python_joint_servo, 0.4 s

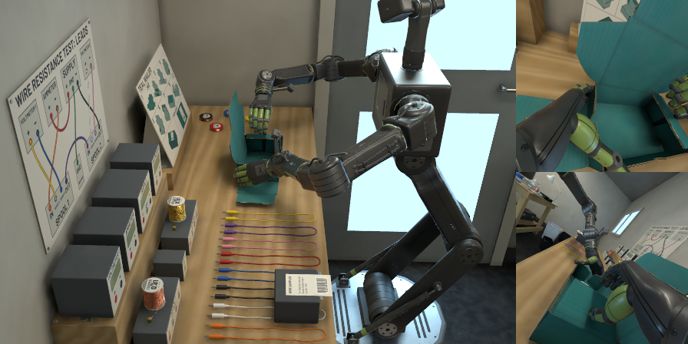R joints 51 55 -55 88 132 -62 -76, 471 -169 115, 4 50 -86, 7 86 51, 49, tips 15 13 125, 21 77 125, 4 77 125, -12 78 121, -28 80 109. L joints 75 37 -106 104 22 -24 137, 485 -24 42, -8 -82 -56, -98 -5 21, 96, tips 27 37 107, 22 -129 109, 4 -128 111, -12 -122 112, -28 -119 90. Torso joints 450. Base. Camera 448 1631 1051, 2 -85 -53, -100 -3 0
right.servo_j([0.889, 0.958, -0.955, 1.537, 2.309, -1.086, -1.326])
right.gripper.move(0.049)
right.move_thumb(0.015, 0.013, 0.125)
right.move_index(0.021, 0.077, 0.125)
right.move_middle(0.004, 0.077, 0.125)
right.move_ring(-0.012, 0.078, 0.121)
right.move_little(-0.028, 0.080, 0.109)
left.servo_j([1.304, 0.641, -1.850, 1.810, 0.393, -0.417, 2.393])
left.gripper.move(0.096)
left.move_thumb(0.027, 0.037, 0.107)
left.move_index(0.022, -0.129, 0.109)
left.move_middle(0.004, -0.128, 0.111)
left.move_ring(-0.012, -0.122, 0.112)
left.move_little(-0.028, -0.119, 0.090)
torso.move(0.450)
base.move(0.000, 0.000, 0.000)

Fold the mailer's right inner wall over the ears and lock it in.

right.servo_j([0.932, 0.912, -1.042, 1.541, 2.145, -1.059, -1.236])
right.gripper.move(0.043)
right.move_thumb(0.015, 0.019, 0.124)
right.move_little(-0.027, 0.080, 0.109)
left.servo_j([1.247, 0.639, -1.821, 1.801, 0.324, -0.431, 2.400])
left.move_thumb(0.015, 0.033, 0.109)
left.move_index(0.021, -0.126, 0.111)
left.move_middle(0.004, -0.126, 0.112)
left.move_ring(-0.012, -0.121, 0.112)
left.move_little(-0.029, -0.118, 0.091)
